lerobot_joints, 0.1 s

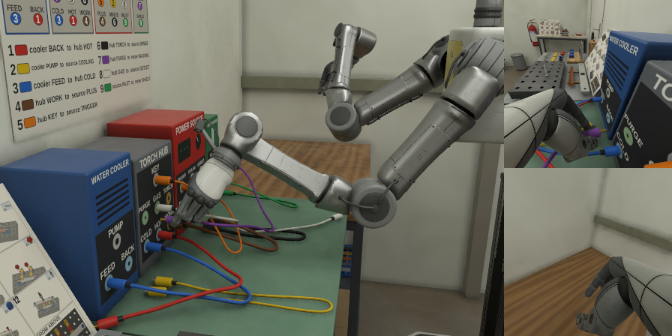R joints 57 -5 49 131 -42 -116 6, 504 -441 293, 37 21 -91, 43 -90 -3, 18, tips 15 27 134, 16 75 136, 7 47 80, -11 43 71. L joints 32 13 14 86 -27 -88 98, 705 515 131, 59 2 -81, 17 -98 10, 0, tips 17 -40 133, 17 -64 135, 7 -48 68, -11 -47 60. Torso joints 740. Base. Camera 330 1410 507, 22 -94 -27, -97 -23 0
{"right_j1.pos": 56.9, "right_j2.pos": -5.0, "right_j3.pos": 49.1, "right_j4.pos": 130.9, "right_j5.pos": -41.7, "right_j6.pos": -115.9, "right_j7.pos": 5.9, "right_grip.pos": 17, "right_thumb_x.pos": 14.8, "right_thumb_y.pos": 27.4, "right_thumb_z.pos": 133.8, "right_index_x.pos": 16.4, "right_index_y.pos": 75.4, "right_index_z.pos": 135.5, "right_middle_x.pos": 6.7, "right_middle_y.pos": 46.9, "right_middle_z.pos": 80.3, "right_ring_x.pos": -10.5, "right_ring_y.pos": 43.3, "right_ring_z.pos": 71.3, "left_j1.pos": 32.1, "left_j2.pos": 13.2, "left_j3.pos": 14.4, "left_j4.pos": 86.4, "left_j5.pos": -27.0, "left_j6.pos": -88.5, "left_j7.pos": 98.3, "left_grip.pos": 0, "left_thumb_x.pos": 16.9, "left_thumb_y.pos": -40.3, "left_thumb_z.pos": 133.2, "left_index_x.pos": 16.9, "left_index_y.pos": -64.4, "left_index_z.pos": 135.0, "left_middle_x.pos": 7.3, "left_middle_y.pos": -48.4, "left_middle_z.pos": 67.7, "left_ring_x.pos": -10.9, "left_ring_y.pos": -46.8, "left_ring_z.pos": 60.4, "t1.pos": 739.9, "forward.pos": 0.0, "left.pos": 0.0, "turn_left.pos": 0.0}

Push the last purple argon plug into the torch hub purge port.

{"right_j1.pos": 56.9, "right_j2.pos": -5.0, "right_j3.pos": 49.1, "right_j4.pos": 130.9, "right_j5.pos": -41.7, "right_j6.pos": -115.8, "right_j7.pos": 6.0, "right_grip.pos": 17, "right_thumb_x.pos": 14.6, "right_thumb_y.pos": 27.5, "right_thumb_z.pos": 133.8, "right_index_x.pos": 16.0, "right_index_y.pos": 75.5, "right_index_z.pos": 135.9, "right_middle_x.pos": 6.7, "right_middle_y.pos": 47.0, "right_middle_z.pos": 80.0, "right_ring_x.pos": -10.5, "right_ring_y.pos": 43.3, "right_ring_z.pos": 71.1, "left_j1.pos": 31.2, "left_j2.pos": 14.6, "left_j3.pos": 12.5, "left_j4.pos": 86.1, "left_j5.pos": -24.7, "left_j6.pos": -83.7, "left_j7.pos": 94.0, "left_grip.pos": 0, "left_thumb_x.pos": 21.6, "left_thumb_y.pos": -76.8, "left_thumb_z.pos": 113.7, "left_index_x.pos": 25.5, "left_index_y.pos": -25.5, "left_index_z.pos": 113.1, "left_middle_x.pos": 7.3, "left_middle_y.pos": -48.4, "left_middle_z.pos": 67.7, "left_ring_x.pos": -10.9, "left_ring_y.pos": -46.8, "left_ring_z.pos": 60.4, "t1.pos": 740.0, "forward.pos": 0.2, "left.pos": 0.0, "turn_left.pos": 0.0}
